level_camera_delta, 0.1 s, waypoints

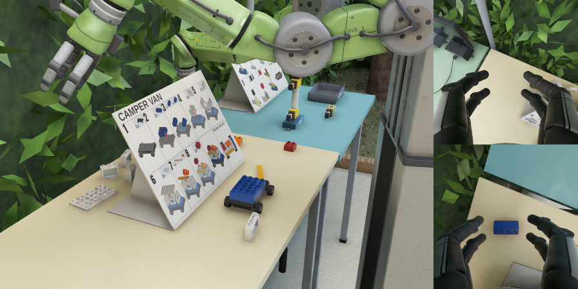R -95 560 1520, 2 99 17, 100 0 -7, 76, tips 18 -46 147, 18 46 147, -18 46 147, -18 -46 147. L -278 251 838, -57 82 2, 4 0 100, 59, tips 18 38 147, 18 -37 147, -18 -37 147, -18 38 147. Base. Camera 629, 0 40 92, 100 0 0

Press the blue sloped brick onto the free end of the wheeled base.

R501515500501502500501t500500500i500500500m500500500r500500500 L500500499500500500501t500500500i500500500m500500500r500500500 B500500500
